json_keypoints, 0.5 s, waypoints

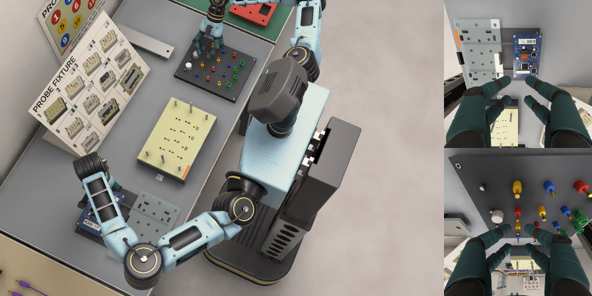R 423 -339 61, 0 50 -87, -100 1 0, 19, tips 19 -18 131, 19 18 131, -19 18 131, -19 -18 131. L 461 299 179, 0 0 -100, 100 -2 0, 22, tips 19 19 131, 19 -19 131, -19 -19 131, -19 19 131. Base. Camera 11 568 1672, 12 -34 -93, -91 -42 4
{"right": {"points": [422.5, -399.2, 165.1, 442.5, -339.5, 61.0, 403.1, -339.1, 61.2], "thumb": [18.6, -17.8, 131.3], "index": [18.6, 17.8, 131.3], "middle": [-18.6, 17.8, 131.3], "ring": [-18.6, -17.8, 131.3]}, "left": {"points": [461.0, 298.8, 299.2, 482.0, 298.6, 179.2, 440.2, 299.3, 179.2], "thumb": [18.6, 19.3, 131.4], "index": [18.6, -18.8, 131.2], "middle": [-18.6, -18.8, 131.2], "ring": [-18.6, 18.7, 131.2]}, "base": [0.0, 0.0, 0.000]}

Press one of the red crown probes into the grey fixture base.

{"right": {"points": [422.6, -400.5, 132.3, 443.0, -340.7, 28.4, 403.3, -340.3, 28.5], "thumb": [18.6, -18.0, 131.4], "index": [18.6, 17.8, 131.6], "middle": [-18.6, 17.8, 131.6], "ring": [-18.6, -17.8, 131.6]}, "left": {"points": [461.1, 298.7, 299.1, 482.1, 298.5, 179.1, 440.2, 299.2, 179.1], "thumb": [18.6, 19.3, 131.6], "index": [18.6, -19.1, 131.3], "middle": [-18.6, -19.1, 131.3], "ring": [-18.6, 19.1, 131.3]}, "base": [0.0, 0.2, 0.000]}
